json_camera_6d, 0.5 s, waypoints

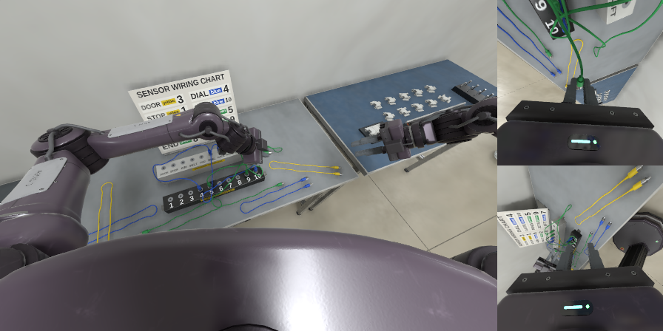R 366 -57 557, -65 17 74, 54 79 29, 28. L 62 -49 614, 52 12 84, -4 -99 16, 13. Base. Head 0 60. Camera 706, 0 -49 -87
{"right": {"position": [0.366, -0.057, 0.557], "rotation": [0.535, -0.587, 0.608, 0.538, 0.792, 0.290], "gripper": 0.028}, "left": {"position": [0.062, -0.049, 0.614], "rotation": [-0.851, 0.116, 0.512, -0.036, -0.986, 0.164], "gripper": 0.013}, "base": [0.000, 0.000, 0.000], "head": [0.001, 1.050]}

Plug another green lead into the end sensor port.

{"right": {"position": [0.366, -0.057, 0.556], "rotation": [0.536, -0.587, 0.607, 0.538, 0.792, 0.290], "gripper": 0.028}, "left": {"position": [-0.005, -0.079, 0.586], "rotation": [-0.789, -0.400, 0.467, 0.351, -0.916, -0.193], "gripper": 0.000}, "base": [0.000, 0.000, 0.000], "head": [-0.001, 1.050]}
